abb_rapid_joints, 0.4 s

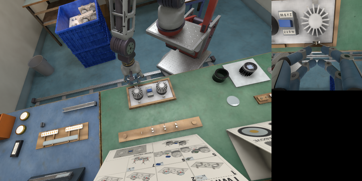R joints -8 30 127 0 24 46, 707 62 60, 0 0 -100, 78 -62 0, 20, tips 18 -18 145, 18 18 146, -18 9 145, -18 -9 145. Torso joints 412. Base. Camera 926 407 655, -25 -43 -87, -66 73 -17
MoveAbsJ [-8.1,29.6,126.9,0.5,23.6,46.3], vmax, fine, tool0;
g_MoveTo 20.1;
Set_thumb [18.1,-18.5,145.3];
Set_index [18.4,17.6,146.2];
Set_middle [-18.4,9.0,145.2];
Set_ring [-18.4,-8.6,145.4];
Set_torso [411.5];
Set_base [0.0,0.0,0.0];

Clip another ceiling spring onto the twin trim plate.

MoveAbsJ [-8.7,24.4,125.9,0.3,30.0,46.6], vmax, fine, tool0;
g_MoveTo 29.1;
Set_thumb [18.1,-23.1,146.6];
Set_index [18.4,21.7,146.3];
Set_middle [-18.4,21.0,146.1];
Set_ring [-18.4,-21.0,146.4];
Set_base [-0.1,0.1,0.0];
